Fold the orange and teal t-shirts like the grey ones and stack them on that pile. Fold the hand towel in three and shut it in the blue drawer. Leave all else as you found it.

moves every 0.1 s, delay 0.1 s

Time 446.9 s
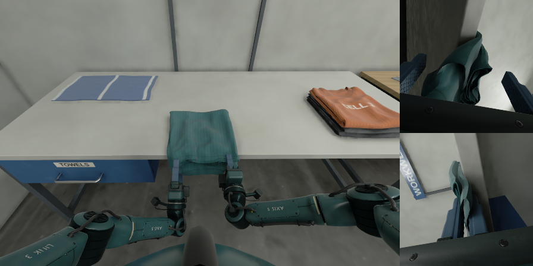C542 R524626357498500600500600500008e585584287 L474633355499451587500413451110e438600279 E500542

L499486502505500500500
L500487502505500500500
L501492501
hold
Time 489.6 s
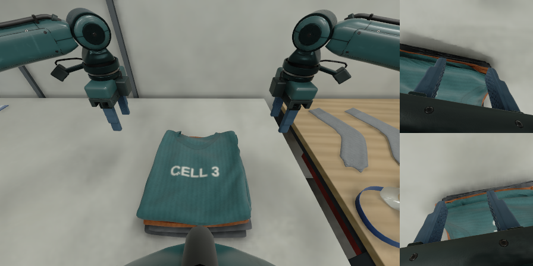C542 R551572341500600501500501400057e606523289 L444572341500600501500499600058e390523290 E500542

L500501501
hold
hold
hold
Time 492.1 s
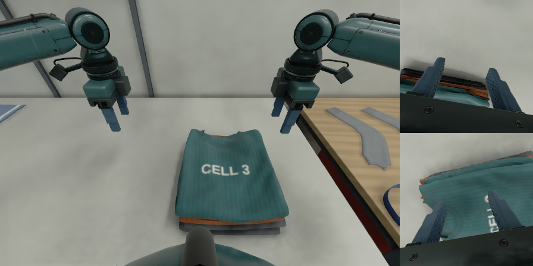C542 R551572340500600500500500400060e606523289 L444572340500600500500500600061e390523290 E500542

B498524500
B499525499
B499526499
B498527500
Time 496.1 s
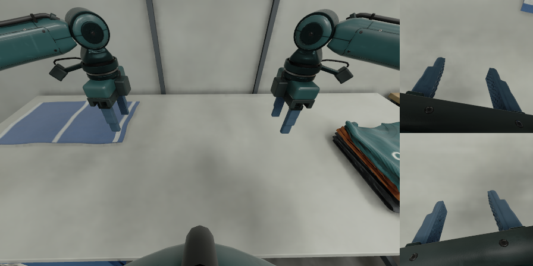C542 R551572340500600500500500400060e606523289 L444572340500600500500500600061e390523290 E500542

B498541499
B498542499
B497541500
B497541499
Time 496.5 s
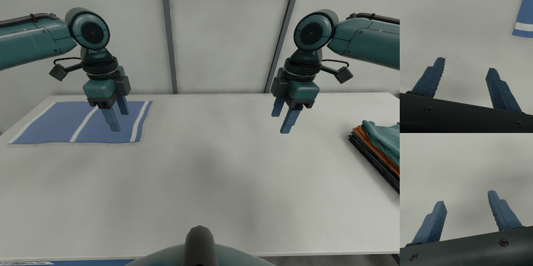C542 R551572340500600500500500400060e606523289 L444572340500600500500500600061e390523290 E500542

B497540499
B497540499
B497539500
B497539500
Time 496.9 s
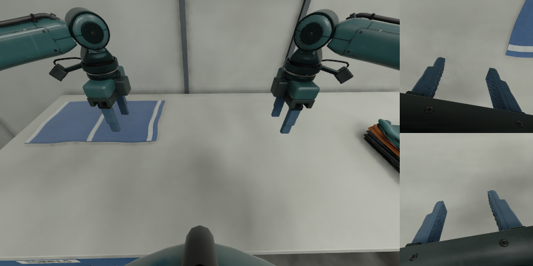C542 R551572340500600500500500400060e606523289 L444572340500600500500500600061e390523290 E500542

B497538499
B498538499
B498537499
B498537500
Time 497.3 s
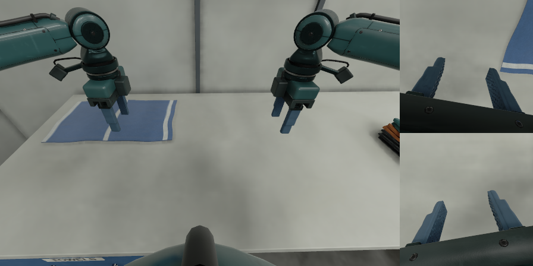C542 R551572340500600500500500400060e606523289 L444572340500600500500500600061e390523290 E500542

B497537500
B497536500
B497535499
B498535499
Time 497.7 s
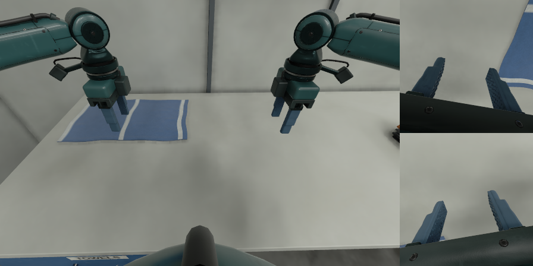C542 R551572340500600500500500400060e606523289 L444572340500600500500500600061e390523290 E500542

B498534499
B498533500
B498532500
B498532499
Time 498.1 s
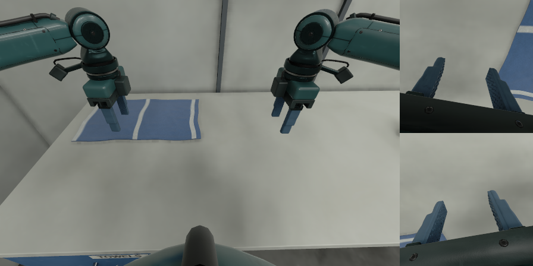C542 R551572340500600500500500400060e606523289 L444572340500600500500500600061e390523290 E500542

B498531499
B498530500
B498529500
B498528499
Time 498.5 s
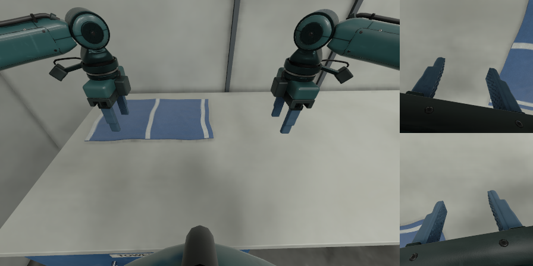C542 R551572340500600500500500400060e606523289 L444572340500600500500500600061e390523290 E500542

B498527499
B498527500
B498526500
B498525500
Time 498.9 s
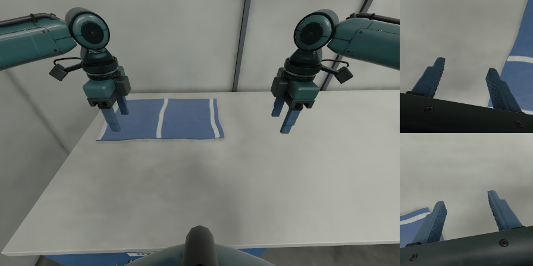C542 R551572340500600500500500400060e606523289 L444572340500600500500500600061e390523290 E500542

B498523499
B498522499
B499522500
B499521500
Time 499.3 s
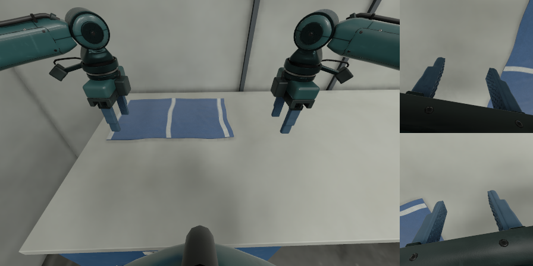C542 R551572340500600500500500400060e606523289 L444572340500600500500500600061e390523290 E500542

B499520500
B498518500
B498517500
B499516499
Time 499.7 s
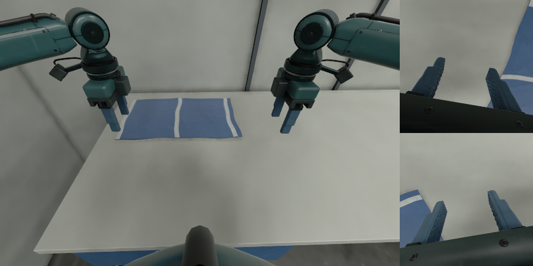C542 R551572340500600500500500400060e606523289 L444572340500600500500500600061e390523290 E500542

B499515499
B499514500
B499513500
B499512500
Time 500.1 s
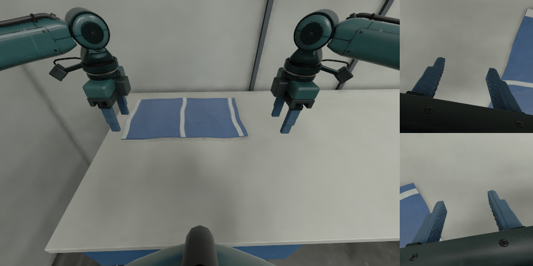C542 R551572340500600500500500400060e606523289 L444572340500600500500500600061e390523290 E500542

B499511500
B500510500
B500509500
B500507500
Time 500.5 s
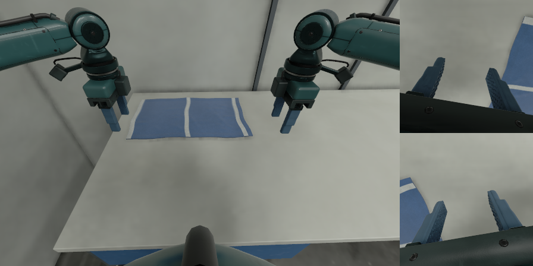C542 R551572340500600500500500400060e606523289 L444572340500600500500500600061e390523290 E500542

B499506500
B499505500
B500504500
hold
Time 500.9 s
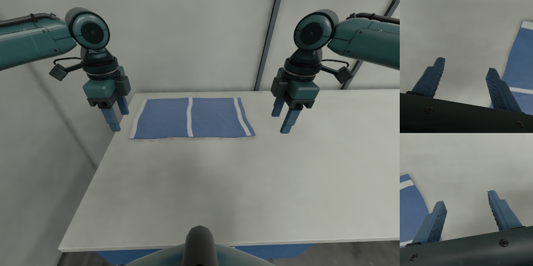C542 R551572340500600500500500400060e606523289 L444572340500600500500500600061e390523290 E500542

hold
hold
hold
hold
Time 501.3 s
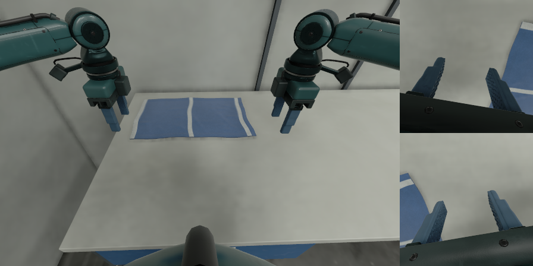C542 R551572340500600500500500400060e606523289 L444572340500600500500500600061e390523290 E500542

hold
hold
R497507509501507501503 L501507508501493499503
R493514518503513501507 L502514516503486499507
R491518522503516501500 L502518520504483499500
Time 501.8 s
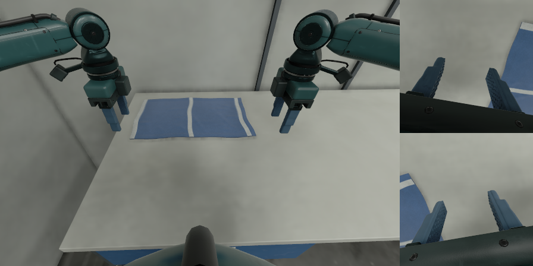C542 R551573342499600501496501400063e605524290 L444573342501600501496500600062e390524290 E500542

R491517521503516502503 L502516520504483498503
R492516521503516502500 L503516518504483498500
R492516521503516501504 L503516519504483498504
R492517521503516501500 L502517519503483498500
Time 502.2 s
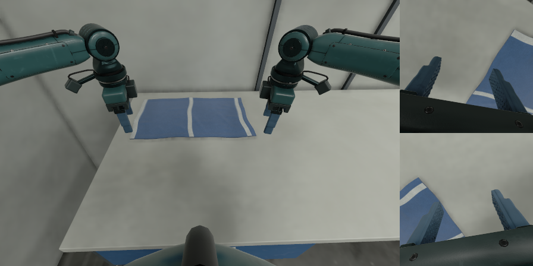C542 R547580351498600505473504404070e600527294 L445580350502600506471495595071e393527293 E500542

R492517521504516502503 L502516519504483499503
R492516521504516502500 L503516519504483499500e510502507
R493516521503516501504e485504509 L502516519504483498504e509502507
R492516521503516501500 L502515519504484498500e509508507
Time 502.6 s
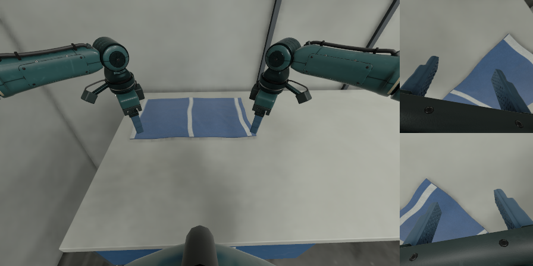C542 R544587360498599511450508414077e595530298 L446588358501599511447492584078e397530296 E500542

R491516522504516502503 L502516519504484498503e510510508
R492517521503515502500 L503516519504483499500e512509508
R493516521503515501503 L502516519504483499503e513507508
R493517518503515502500 L501516517503484497500e510509506
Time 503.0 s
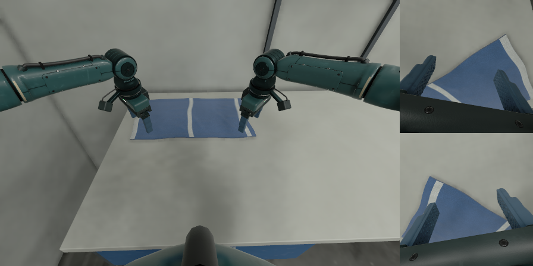C542 R540595369498599515431510428084e588533303 L447595367500599516427489568085e402533299 E500542

R492515516503515503500 L501515516503485496500e508507504
R493515514503515504500 L501515514503485496500
R493515514503515504505 L502515515504485497505
R493516514503515504500 L501515515504485497500
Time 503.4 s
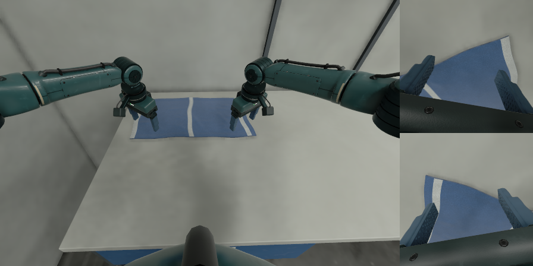C542 R537601377499598520416509446087e581537305 L447601373500598519413491548088e406536302 E500542

R493515515503515503500 L502515514503486496500
R493515515502515503500 L501515515503486496500
R493515514502515504505 L502515515503485496505
R493516514503515504500 L501515514503485496500
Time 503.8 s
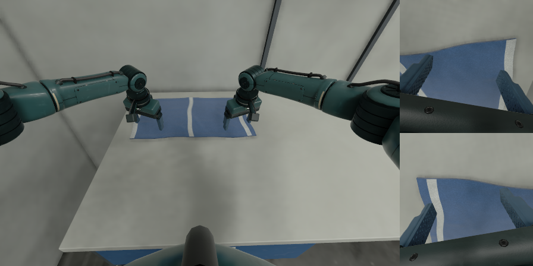C542 R534608383499597523406507467092e575542308 L448608380500597524404494527093e410541304 E500542

R493515514503515504500 L501515514504485496500
R493515514503515504500 L501515515504485497500
R494515514503514503500 L502515514503487497500
R496516509502509502500 L501514509502492498500
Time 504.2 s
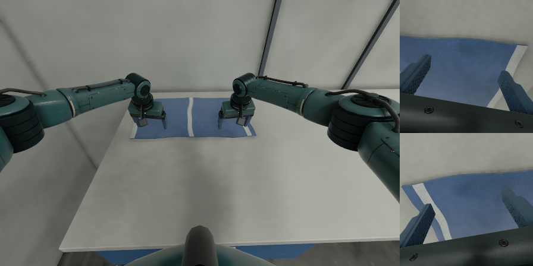C542 R531615389498596528401501489097e567547309 L448615386499596528400498504098e416546306 E500542

R498515503501503501503 L500515503501497499503
R500514500500500500500 L500515500
R501514500 L500514499
R500511500 L500510500
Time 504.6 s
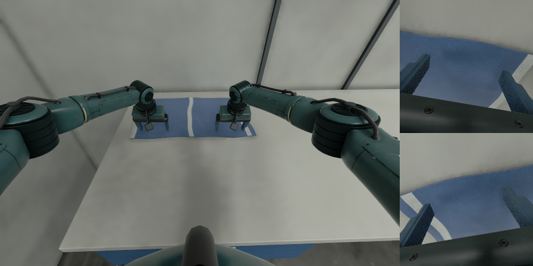C542 R530621391499596529400500497100e562551309 L448621388499596529400500497101e420550306 E500542

R500507500 L500507500
R500505500 L500505500
R500505500 L500505500
R500503500500500500497
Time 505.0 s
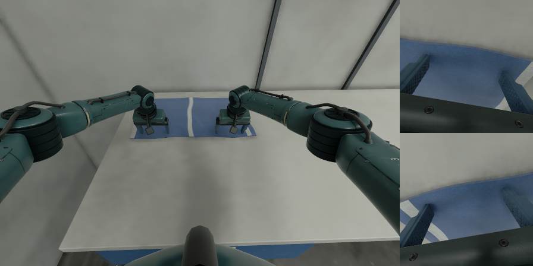C542 R530625391499596529400500497100e560554309 L448625388499596529400500497101e420552306 E500542

hold
hold
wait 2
L500502500
R500502500500500500503
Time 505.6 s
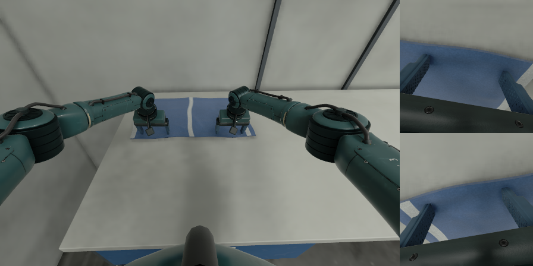C542 R530625391499596529400500497097e560554309 L448626388499596530400500497101e421552306 E500542

L500502500
hold
R500502500500500500497
L500501501500500500497
hold
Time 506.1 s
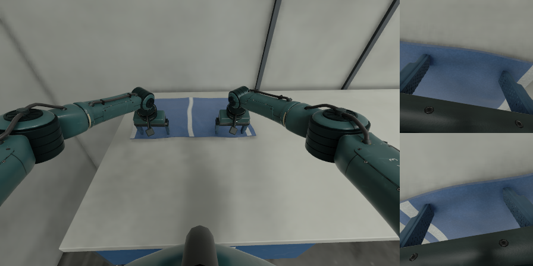C542 R530625391499596530400500497099e560554309 L448626388499596530400500497101e421553306 E500542

L500501500499500500490
L500501500
L500501500500500501510
hold
